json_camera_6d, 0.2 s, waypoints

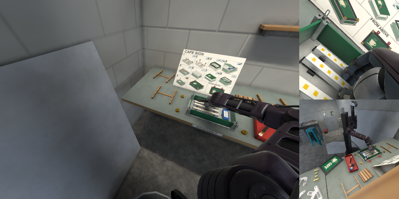R 377 50 699, 5 67 74, 47 -67 57, 9, tips 13 30 104, 21 51 104, 6 51 105, -9 36 47, -18 35 42. Base. Head -28 42. Camera 1349, 0 -74 -67
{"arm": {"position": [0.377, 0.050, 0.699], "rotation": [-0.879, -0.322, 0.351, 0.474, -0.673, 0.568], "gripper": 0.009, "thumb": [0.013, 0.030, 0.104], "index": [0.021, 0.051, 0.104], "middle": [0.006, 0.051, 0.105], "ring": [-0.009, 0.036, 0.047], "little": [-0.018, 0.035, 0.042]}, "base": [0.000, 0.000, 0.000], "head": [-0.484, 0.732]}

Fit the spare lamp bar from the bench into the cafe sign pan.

{"arm": {"position": [0.377, 0.051, 0.699], "rotation": [-0.879, -0.321, 0.351, 0.473, -0.673, 0.568], "gripper": 0.000, "thumb": [0.015, 0.052, 0.095], "index": [0.019, 0.041, 0.101], "middle": [0.005, 0.039, 0.099], "ring": [-0.009, 0.037, 0.047], "little": [-0.018, 0.035, 0.042]}, "base": [0.000, 0.000, 0.000], "head": [-0.483, 0.733]}
